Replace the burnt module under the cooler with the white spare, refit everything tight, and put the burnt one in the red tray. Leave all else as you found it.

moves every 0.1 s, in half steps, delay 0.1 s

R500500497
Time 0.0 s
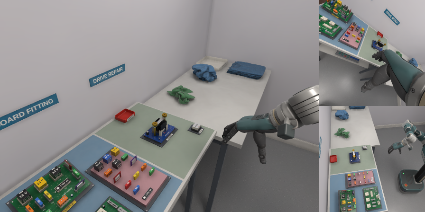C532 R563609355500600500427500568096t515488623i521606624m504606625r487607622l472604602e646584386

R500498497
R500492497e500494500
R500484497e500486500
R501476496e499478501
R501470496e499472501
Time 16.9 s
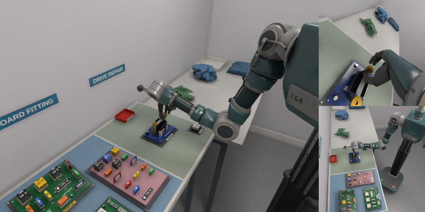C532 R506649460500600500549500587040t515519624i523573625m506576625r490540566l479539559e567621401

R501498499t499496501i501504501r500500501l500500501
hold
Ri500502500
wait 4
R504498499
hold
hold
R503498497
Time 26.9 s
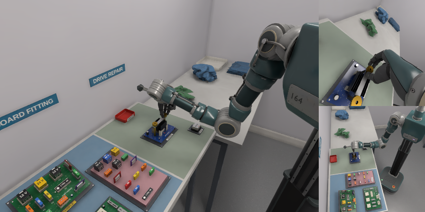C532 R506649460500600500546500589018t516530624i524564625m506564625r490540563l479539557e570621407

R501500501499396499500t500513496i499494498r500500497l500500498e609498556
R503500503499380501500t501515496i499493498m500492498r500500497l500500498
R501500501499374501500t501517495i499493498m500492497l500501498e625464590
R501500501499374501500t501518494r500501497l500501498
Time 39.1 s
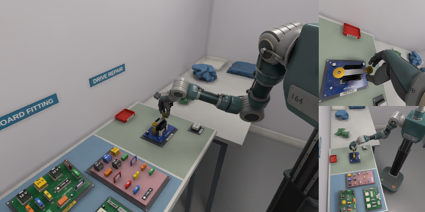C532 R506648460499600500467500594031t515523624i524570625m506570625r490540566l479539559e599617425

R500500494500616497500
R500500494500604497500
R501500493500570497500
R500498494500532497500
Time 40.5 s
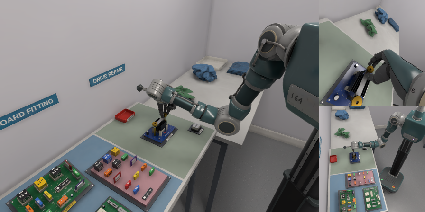C532 R506648460500600500549500587023t515528624i524566626m507567625r490540566l479539559e570621409

Rt500504500i500499500m500495500
Rt500501500i500498499m500499500
Rt501507498i499494498m500498499r500500499l500500499
Rt501512496i499492497m499495497r500500497l500500497
R504500499499484501500i499492498
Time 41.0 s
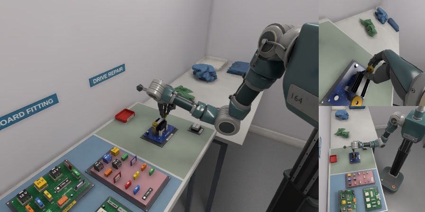C532 R506648460500600500549500587019t515530624i524564625m506565625r490540565l479539559e570621409

R504500499499460501500t501512497i499491498m500494498r500500497l501500497
R506498500499426501500r500500497e582502540
R504498501500398500500l501501498
R504500501500380500500t501515496i498491497m500494498r500500497l500500498e625480579
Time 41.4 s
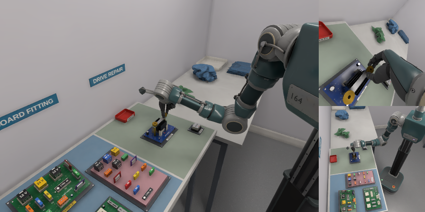C532 R506648460500600499515501599018t515530624i524563626m506564625r490540561l479539555e578621412

R503500503500374500500t501518494i498491497m500494498l500500498
R501498501499372501500t501519494r500501497l500500498
R501498501499374501500l500501498e600416615
R501498501500378503500
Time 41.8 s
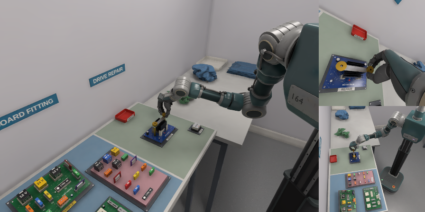C532 R506649460501600499433501574018t516530624i524562625m507563625r490541558l479540552e602615429

R500498503500384503500i498490497r500501499l500501499
R500498503500394503500
R500498503500404500500
R499498504500410500500r499501499l500501500e466410576
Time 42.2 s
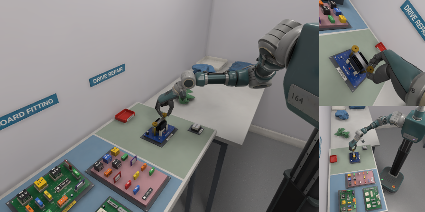C532 R507649460500600500400500505018t516530624i524563626m507563625r490542557l478541551e613593453

R497500503500412500500
R497498503499412501500
R497500503500410500500
R497500503500400500500
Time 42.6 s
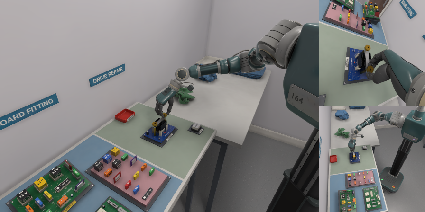C532 R507649460500600499416500446018t516530624i524563626m507564625r490542556l478542551e605579465

R499500501500386500500
R497500500500376500500
R497500500500374500500
R499500501500374500500
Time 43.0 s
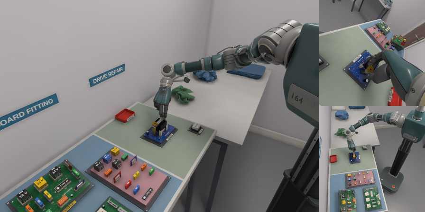C532 R507649460499600500481500402017t516530624i524563626m507563625r490542556l478542551e587577468

R500498503501374499500
R500498503501382499500
R500500500501394499500
R500500500501428499500t500517494m499493497r500501499
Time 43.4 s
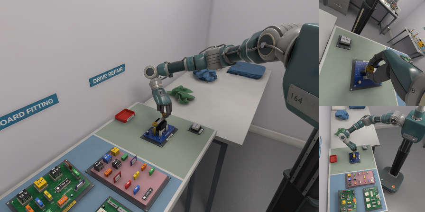C532 R507649460499600499561500420017t516531624i524563626m507564625r490542556l478542551e566575466

hold
R501500501500492500500
hold
hold
